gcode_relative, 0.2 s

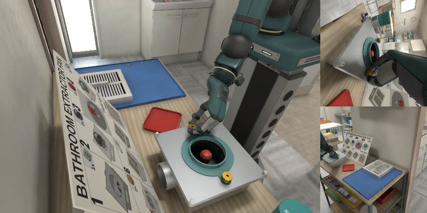R 555 242 101, 49 -25 -84, 43 90 -2, 15, tips 14 31 124, 21 62 125, 4 60 124. Base. Camera 837 544 496, -38 -67 -64, -89 45 5

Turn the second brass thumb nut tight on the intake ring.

G91 G1 X0.8 Y-0.4 Z-0.9 A8.4 B11.9 C-15.1 S0.1
M100 (thumb) 0.1 -5.4 2.3
M100 (index) 0.7 2.6 0.4
M100 (middle) 0.0 1.8 0.6
